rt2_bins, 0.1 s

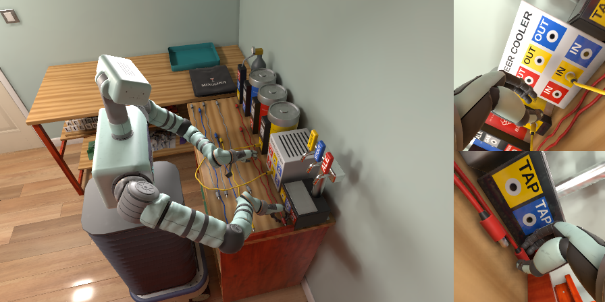R 578 -189 18, 37 -33 -87, 92 -3 40, 19, tips 12 24 104, 20 56 105, 5 56 106. L 522 105 112, 50 31 -81, -85 2 -52, 20, tips 13 -23 104, 20 -56 105, 6 -56 105. Base. Camera 202 -747 1114, 16 67 -72, 97 -23 -1

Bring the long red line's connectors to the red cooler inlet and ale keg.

0 125 128 127 128 141 126 189 128 128 128 128 128 128 128 128 128 128 128 128 128 128 128 191 128 128 128 128 128 128 128 128 128 128 128 128
